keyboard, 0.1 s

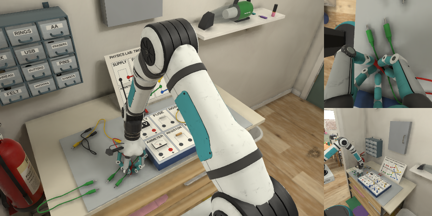R -115 795 582, -7 96 -28, 22 29 93, 36, tips 0 -26 133, 12 -4 140, 14 21 132, -16 21 132, -10 -2 140. Base. Camera 811, 1 63 77, 100 -1 0

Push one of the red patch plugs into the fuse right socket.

-
